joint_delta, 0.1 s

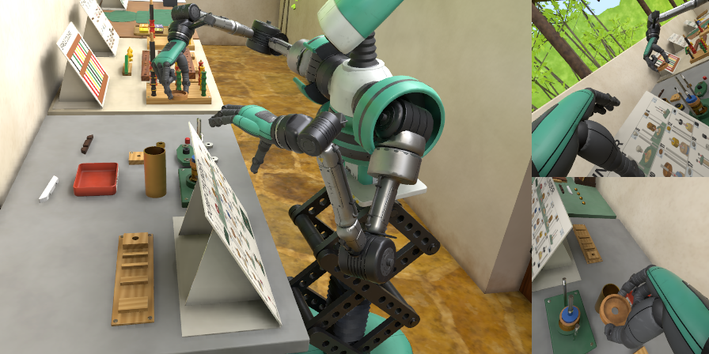R joints 109 73 -82 107 114 -70 1, 472 -222 1088, -17 21 -96, 78 62 0, 29, tips 15 17 124, 15 76 126, 6 45 64, -10 42 57, -22 42 51. L joints 29 27 25 129 92 -94 -20, 408 205 1119, 31 -52 -80, -41 69 -60, 96, tips 15 12 123, 21 -106 124, 4 -106 125, -13 -107 122, -28 -104 102. Torso joints 230. Base. Camera 653 1115 1536, -28 -84 -46, -96 28 7

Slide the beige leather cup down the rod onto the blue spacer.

R498492498492498501499485t500506499i500494499m500500499r500500500l500500500 L501500497492497501495500 B472502457
